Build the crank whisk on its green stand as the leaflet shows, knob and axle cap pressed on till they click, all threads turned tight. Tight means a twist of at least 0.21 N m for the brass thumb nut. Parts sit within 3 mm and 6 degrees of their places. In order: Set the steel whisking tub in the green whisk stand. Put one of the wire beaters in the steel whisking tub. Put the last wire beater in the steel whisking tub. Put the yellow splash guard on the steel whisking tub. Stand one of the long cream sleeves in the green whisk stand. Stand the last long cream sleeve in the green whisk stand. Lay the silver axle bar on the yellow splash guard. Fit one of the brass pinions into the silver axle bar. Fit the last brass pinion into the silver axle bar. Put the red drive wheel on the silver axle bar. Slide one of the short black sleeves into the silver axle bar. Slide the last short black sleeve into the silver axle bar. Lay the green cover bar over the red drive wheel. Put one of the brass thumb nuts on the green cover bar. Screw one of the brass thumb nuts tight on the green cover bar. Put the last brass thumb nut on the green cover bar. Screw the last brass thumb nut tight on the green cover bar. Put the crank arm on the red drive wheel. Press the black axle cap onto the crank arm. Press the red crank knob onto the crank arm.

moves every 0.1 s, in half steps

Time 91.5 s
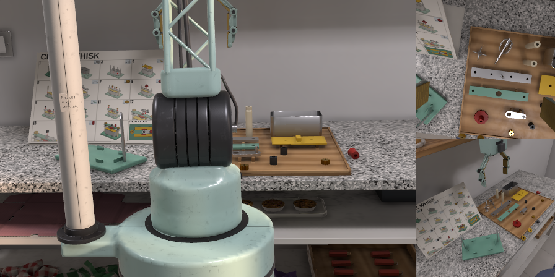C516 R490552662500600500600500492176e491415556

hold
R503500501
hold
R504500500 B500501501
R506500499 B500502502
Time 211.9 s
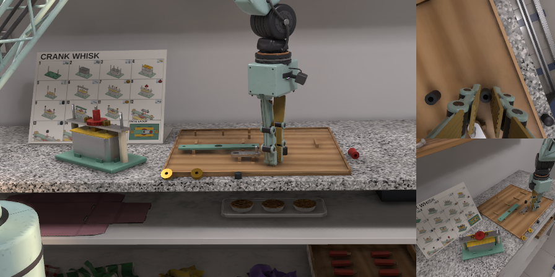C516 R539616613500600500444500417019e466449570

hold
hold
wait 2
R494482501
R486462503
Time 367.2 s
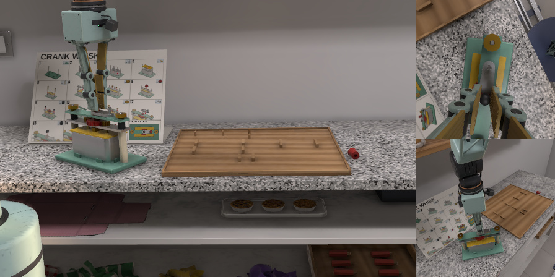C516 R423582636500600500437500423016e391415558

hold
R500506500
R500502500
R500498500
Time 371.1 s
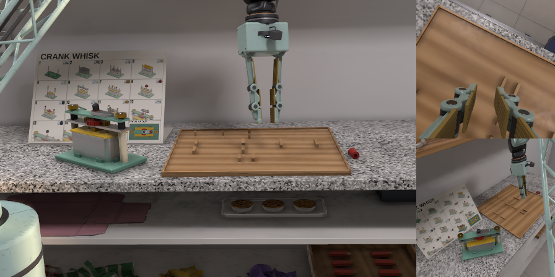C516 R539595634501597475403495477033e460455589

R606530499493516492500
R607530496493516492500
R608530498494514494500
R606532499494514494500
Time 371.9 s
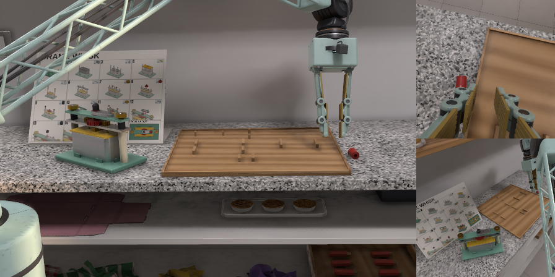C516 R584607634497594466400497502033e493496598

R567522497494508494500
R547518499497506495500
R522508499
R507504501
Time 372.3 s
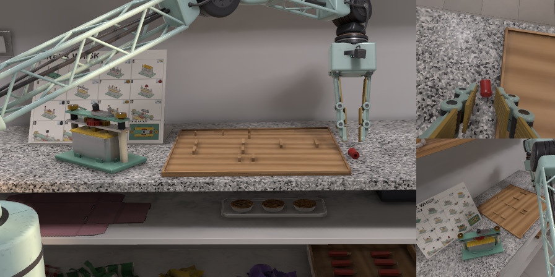C516 R594610633496593464400499507033e500512599

hold
hold
R501512497
R501524493
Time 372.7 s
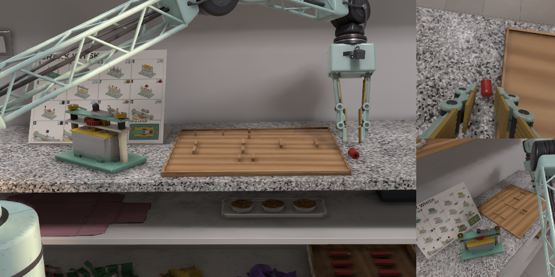C516 R594610633498593464400500507033e500511599

R501528490
R500526491
R500522491
R501518493
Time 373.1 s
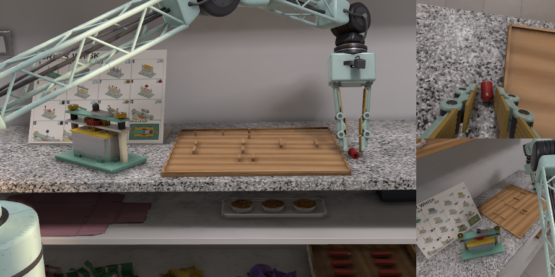C516 R594616632498593464400500507033e500511599

R500510496
hold
hold
hold
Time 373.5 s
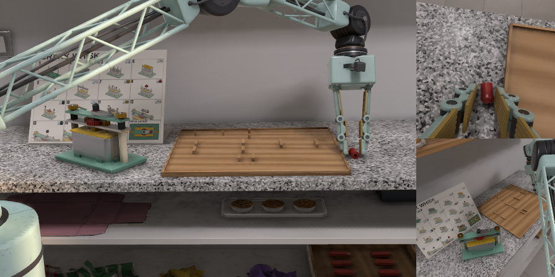C516 R594618631498593464400500507033e500511598

R500500500500500500467
hold
hold
hold
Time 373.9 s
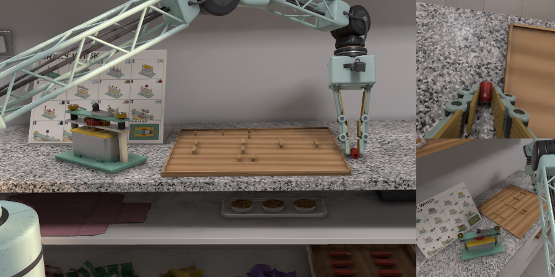C516 R594618631498593464400500507022e500511598

hold
hold
R497480499500498500500
R491458500504496500500
R478436501512492500500
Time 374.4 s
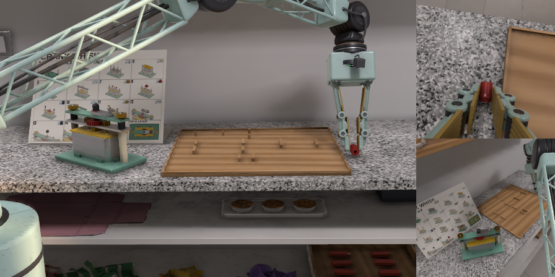C516 R594613631499593464400500505022e499507598

R468428499519490501500
R459414500524488503500
R456408499527486503500
R449406498529486507500
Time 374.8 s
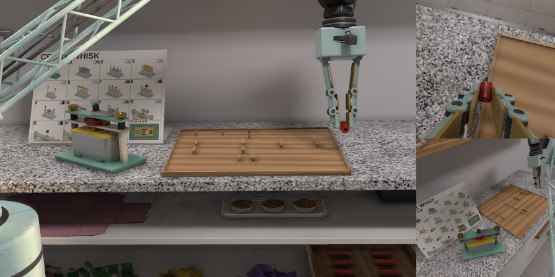C516 R585596631502598479400501495022e488481588

R442410498530486509500
R428420498529484511500
R415434499529484511500
R406452499528484514500
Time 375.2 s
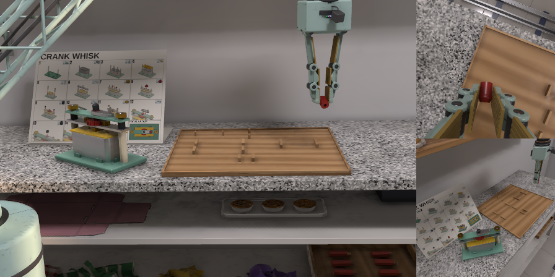C516 R570580630499600499401499483022e475458575

R399466498527484517500
R394484499527486520500
R392492498525486521500
R392498498525486521500
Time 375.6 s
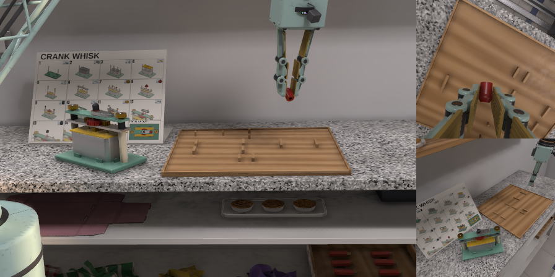C516 R547575630489598517404494471022e462443564

R390500499523486521500
R390500499522484520500
R392498498522484520500
R392498498522484520500
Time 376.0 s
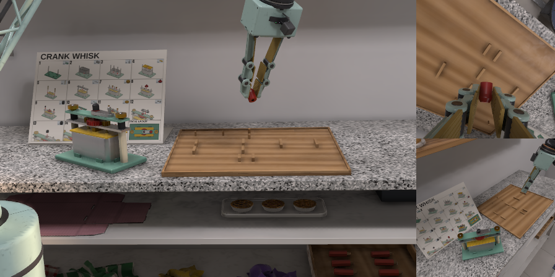C516 R524575629476592531409490460022e454436557

R393498497524484519500
R392500498524484519500
R392498498522484520500
R390500499522484520500
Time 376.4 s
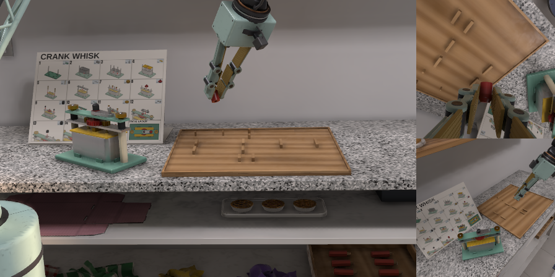C516 R503575628465584542414489450022e448431552

R392498498522484520500
R392498498524484519500
R393500500524484519500
R392500498524484519500
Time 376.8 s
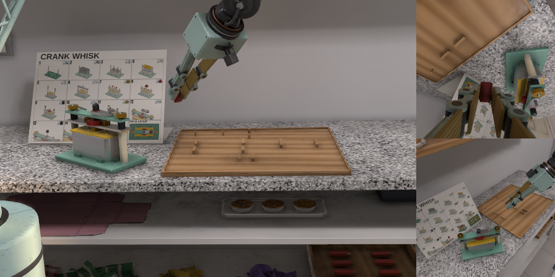C516 R476575628450570551422490439022e446429550

R393498497522484520500
R393498497521482518500
R392498498523482517500
R396498498523484517500
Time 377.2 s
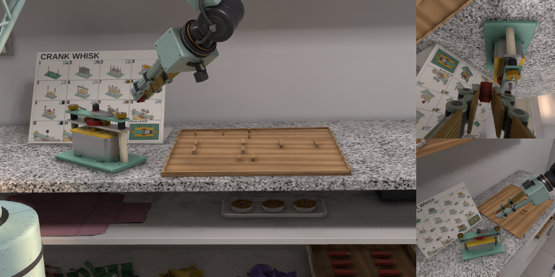C516 R453575627438556555430493429022e446429551

R408498498520486516500
R429502500515488515500
R453506501510490510500
R477506499506492506500
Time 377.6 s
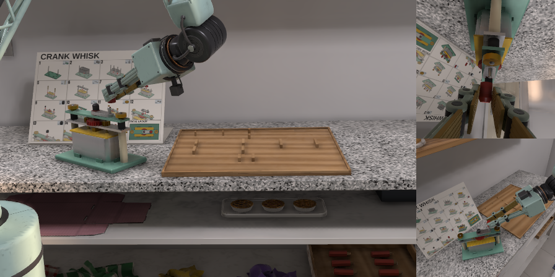C516 R437575626430544556436496423022e449432555

R493504499
hold
hold
R500506500
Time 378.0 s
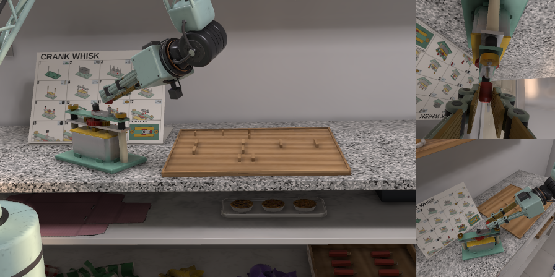C516 R436575626428542555437496422022e451433556

R502512499
R502514499
R502512499498500501500
R500510500
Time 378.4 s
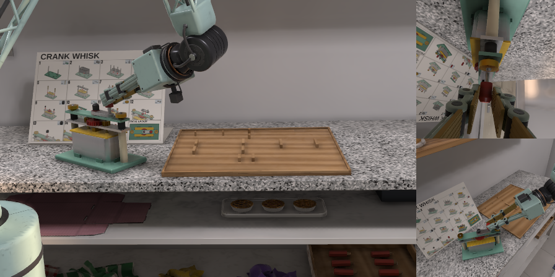C516 R436578626428542555437495422022e453435557

R500510500
hold
hold
hold
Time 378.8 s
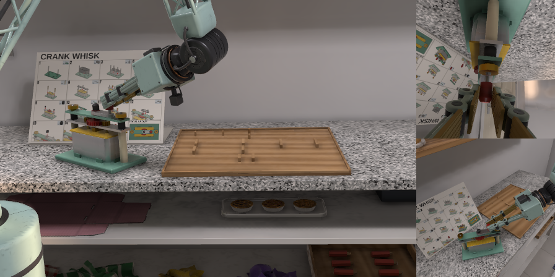C516 R436579626428542555437495422022e454436557

hold
R500508500
R500514500
R501516502
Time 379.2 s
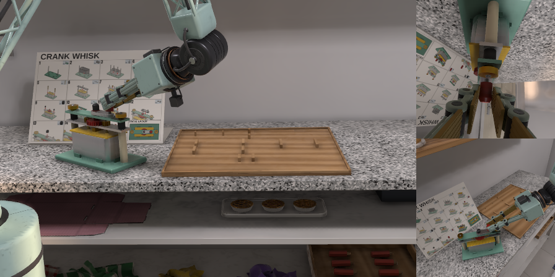C516 R436581626428542555437495422022e455437558

R500512500
R500510500
R500510500
R500512500
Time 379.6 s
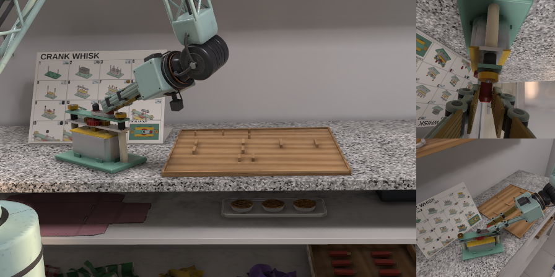C516 R436582626428541556437495422022e457438559

hold
hold
R498504501
R498498501
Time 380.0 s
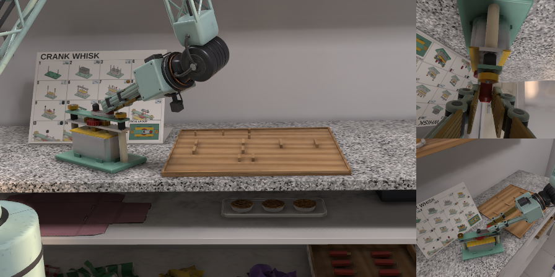C516 R436582626428541556437495422022e458438559

R498492501
R500488500
hold
R500496500
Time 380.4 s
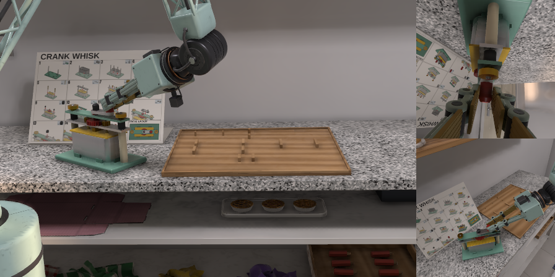C516 R436581626428543555437495422022e454436558

hold
hold
R500502500
R500506500
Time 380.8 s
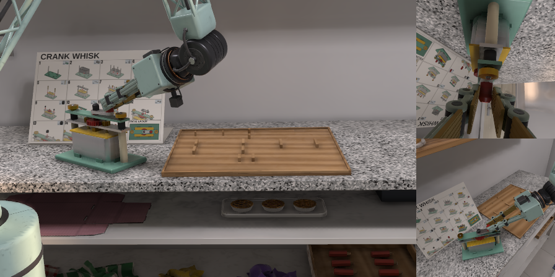C516 R436581626428543555437495422022e455436558

R500508500
R500508500
hold
hold
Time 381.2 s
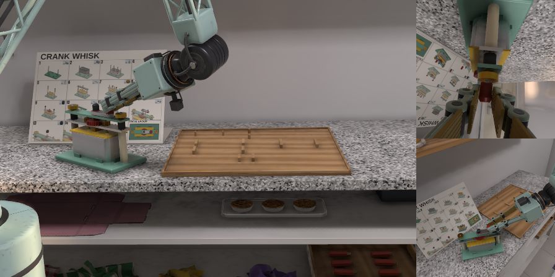C516 R436582626428542555437495422022e457438559

hold
R498504501499500498528
hold
hold
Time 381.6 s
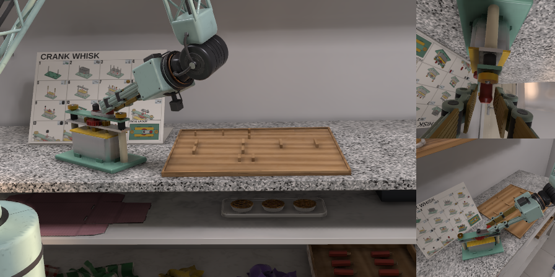C516 R436583626428542555437495422037e457438559

hold
hold
hold
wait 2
R515492490
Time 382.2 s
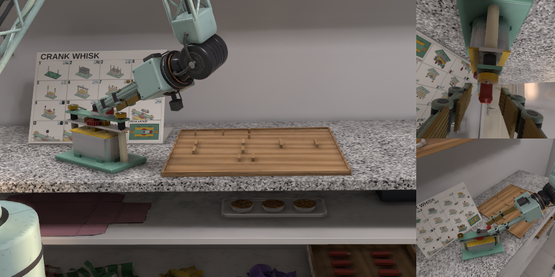C516 R436583626428542555437495422050e457438559

R530480479
R542458468
R545442466
R543430465
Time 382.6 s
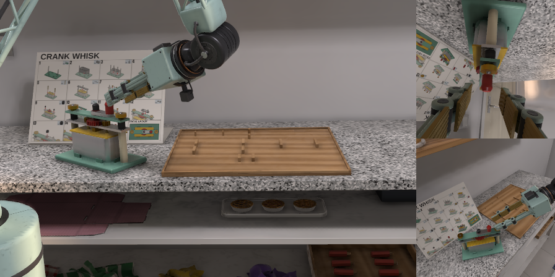C516 R444574620429543555437495422050e454434551

R535432472
R523444480
R518462488
R509482495
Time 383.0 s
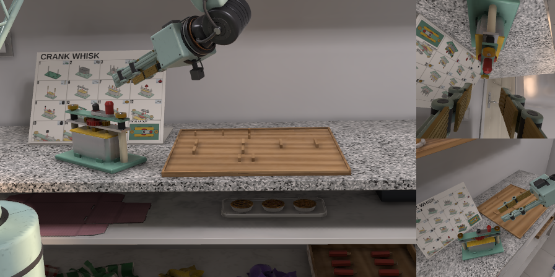C516 R450563615429544555437495423050e447429544

R502494499
hold
R500500500501500502500
hold
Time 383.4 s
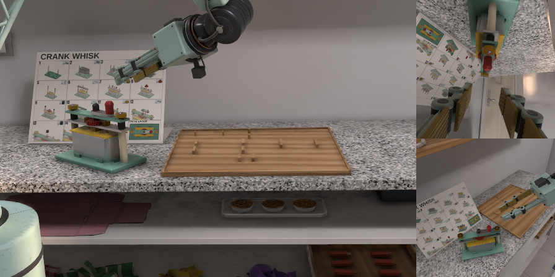C516 R450562615428543555437495422050e448429544

hold
hold
hold
hold
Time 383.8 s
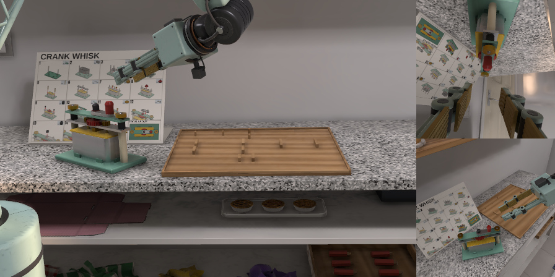C516 R450562615428542555437495422050e448429544

hold
hold
hold
hold
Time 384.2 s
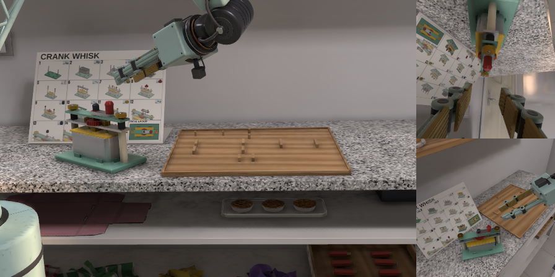C516 R450562615428542555437495422050e448429544

done
